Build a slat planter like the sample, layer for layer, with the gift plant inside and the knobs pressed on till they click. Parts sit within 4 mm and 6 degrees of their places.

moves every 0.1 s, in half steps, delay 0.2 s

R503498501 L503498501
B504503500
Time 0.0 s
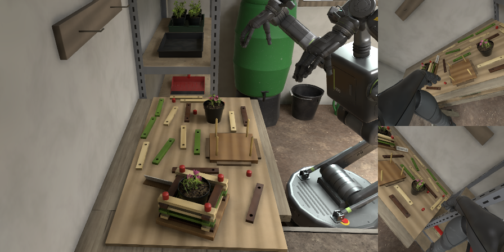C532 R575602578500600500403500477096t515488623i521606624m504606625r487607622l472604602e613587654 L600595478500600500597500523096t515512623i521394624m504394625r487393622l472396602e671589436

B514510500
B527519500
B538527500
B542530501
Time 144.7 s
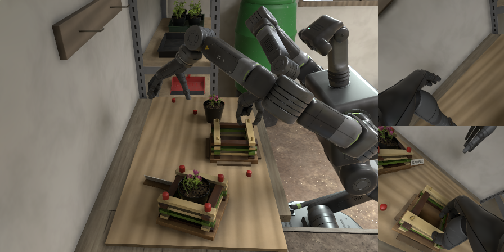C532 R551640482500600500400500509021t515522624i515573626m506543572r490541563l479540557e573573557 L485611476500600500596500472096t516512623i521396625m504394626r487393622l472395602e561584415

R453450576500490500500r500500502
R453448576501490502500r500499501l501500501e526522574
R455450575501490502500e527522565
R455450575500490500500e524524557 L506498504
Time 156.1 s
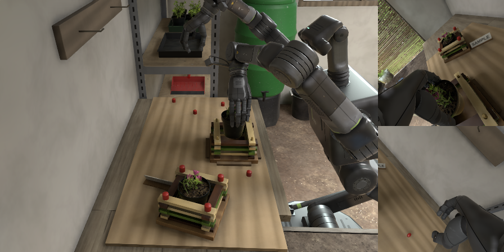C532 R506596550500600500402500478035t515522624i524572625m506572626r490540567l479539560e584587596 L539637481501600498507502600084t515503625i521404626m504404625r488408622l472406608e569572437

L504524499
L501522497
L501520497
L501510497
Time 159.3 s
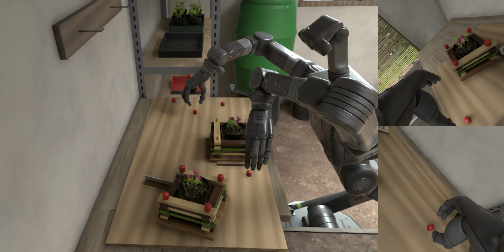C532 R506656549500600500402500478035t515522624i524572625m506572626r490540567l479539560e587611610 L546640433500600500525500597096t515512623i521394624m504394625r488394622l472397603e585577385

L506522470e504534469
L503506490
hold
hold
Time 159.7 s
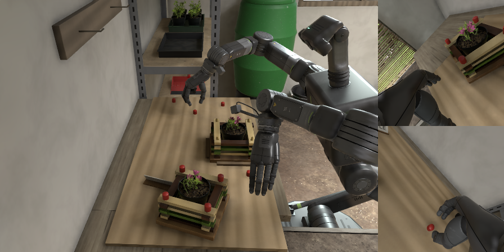C532 R506656549500600500402500478035t515522624i524572625m506572626r490540567l479539560e587611610 L549651419500600500530500595096t515512623i521394624m504394625r488394622l472397603e589586374

hold
hold
hold
R501498502
hold
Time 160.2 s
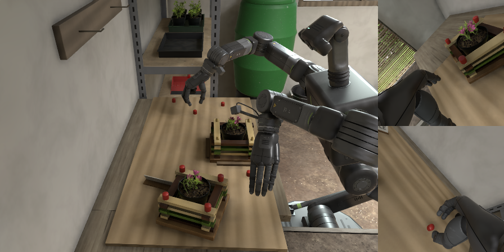C532 R506656549500600500402500478035t515522624i524572625m506572626r490540567l479539560e587611610 L549651419500600500530500595096t515512623i521394624m504394625r488394622l472397603e589586374

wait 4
Li501500500
Lm501500500r500515501l500502501
Li502500500r501548490l502530506
Li502499500m502500500r502560465l506557491
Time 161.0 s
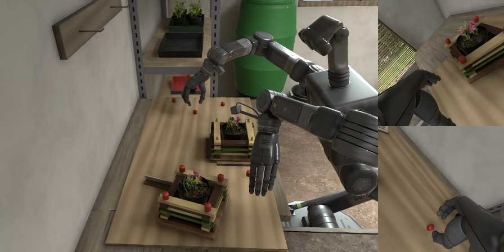C532 R506656549500600500402500478035t515522624i524572625m506572626r490540567l479539560e587611610 L549651419500600500530500595096t515512623i521395624m504394625r488394622l472397603e589586374

Lr502545449l507557461
Lr502518461l504529455
Lr501503482l501505471
hold
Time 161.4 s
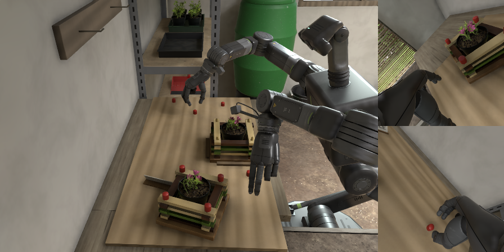C532 R506656549500600500402500478035t515522624i524572625m506572626r490540567l479539560e587611610 L549651419500600500530500595096t515512623i523394624m506394625r490460579l479462580e589586374

Lr500499495l500500495
Ll500500496
Lr500500498l500500498
Lr500500499l500500499
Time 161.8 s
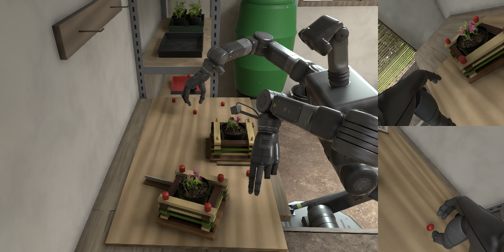C532 R506656549500600500402500478035t515522624i524572625m506572626r490540567l479539560e587611610 L549651419500600500530500595096t515512623i523394624m506394625r490460568l479461561e589586374

R502500499t500502500i500499500m500497500 Lt500492502i500505501m500502500
R502518499m500498499 Lt500487502i500510501m500508500
R501542502t500507499i500497500m500496499r500500498l500500498 Lt500484501i500514501m500512500
R501550502t500502500i500497500m500498500r500500499l500500499 Lt500488500i500512500m500512500
R501544502t500504500i500498500m500498500 Lt500490500i500511500m500512500
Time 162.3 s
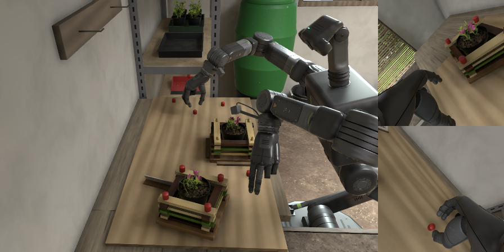C532 R506658549500600500402500478032t515523624i523571625m506570625r490540567l479539560e587612610 L549651419500600500530500595091t515505624i523400625m506397625r490460566l479461560e589586374

R502524499501500502500t500499500m500500501r500500501l500500501 Lt500488500i500511500m500512500
Rt500499500 Lt500486500i500511500m500512500
Lt500489500i500511500m500512500
Lt500498500i500505500m500511500
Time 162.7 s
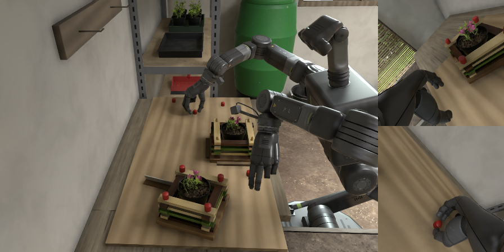C532 R506667549500600500402500478026t515527624i523568625m506568626r490540566l479539559e586616611 L549651419500600500530500595055t515487625i523418626m506415625r490460566l479461560e589586374

Rm500500499 Lt500498500i500505500m500505500
Li500502500m500500499
Rt500503500i500496500m500495499 Lt500500499m500501500
R502498499t500504500m500496500 Lt500498500i500502500
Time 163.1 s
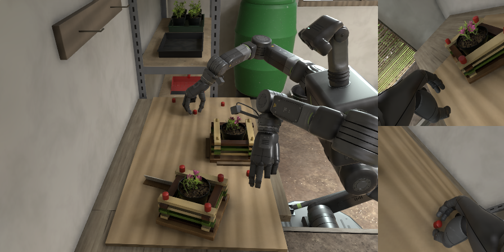C532 R506667549500600500402500478027t515526624i523568625m506568625r490540566l479539560e586616611 L549651419500600500530500595039t515480625i523427626m506427625r490460566l479461560e589586374

R502500499i500496500m500496500 Lt500493499i500504499m500504499r500500499l500499499
Rt500503500i500496500m500496500 Lt500499500i500501500m500501500r499500500l501500500
Rt500503500i500496500m500496500 Lr500500501
Rt500503500i500496500m500496500 Lr500500501
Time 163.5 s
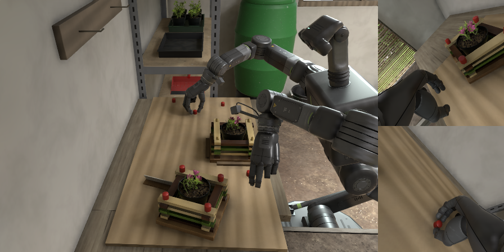C532 R506667549500600500402500478020t515529624i523565625m506564625r490540566l479539560e586616611 L549651419500600500530500595034t515477624i523429625m506428625r490460566l478461559e589586374

Rt500503500i500496500m500496500
Rt500499500i500496500m500501500
Ri500495500m500501500
Rt500504499i500499499m500498499
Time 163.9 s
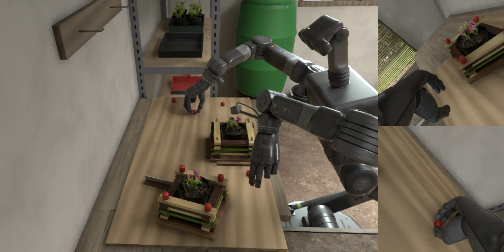C532 R506668549500600500402500478013t515532624i524560625m506559625r490540566l479539560e586616611 L549651419500600500530500595035t515478624i523429626m506428625r490460566l479461560e589586374

Rt501511498i499498499m500495499r500500497l500500498
Rt501509498i499500499m500496499
Ri499497499r500500497l501500497
Rt501508498i499495499m500495498r500500497
